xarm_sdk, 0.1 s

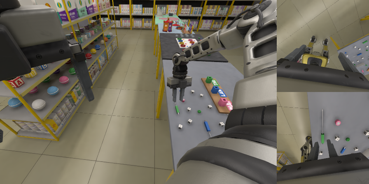R 325 -504 64, -28 16 -95, -47 -88 0, 27. L 278 -22 369, 0 0 -100, 0 -100 0, 110. Base. Camera 106 -53 500, 59 -48 -65, -63 -78 0
right.set_servo_cartesian([324.8, -503.6, 63.7, -179.9, 18.9, -28.3])
right.set_gripper_position(212)
left.set_servo_cartesian([278.2, -22.2, 368.5, 180.0, 0.0, 0.1])
left.set_gripper_position(850)
base.move(0.0, 0.0, 0.0)

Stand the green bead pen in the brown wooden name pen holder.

right.set_servo_cartesian([321.7, -504.5, 43.6, -179.8, 19.4, -37.2])
left.set_servo_cartesian([278.3, -22.2, 368.4, 180.0, 0.0, 0.1])
base.move(0.2, 0.0, 0.0)
